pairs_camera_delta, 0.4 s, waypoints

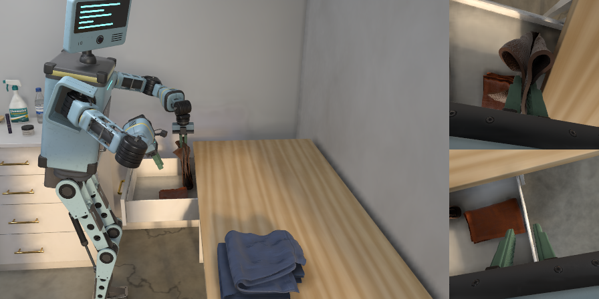R -285 68 1980, 39 84 38, 10 37 -92, 30. L -217 -23 2348, -2 92 39, 99 -2 11, 10. Base. Camera 1772, 1 -92 -38

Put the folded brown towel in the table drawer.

R: position x=+0 y=+0 z=+0 | L: position x=-117 y=+97 z=+28 rotation rx=+0.0 ry=-0.1 rz=+0.3 grip=-5 | base forward=+0 left=+0 turn_left=+0.0
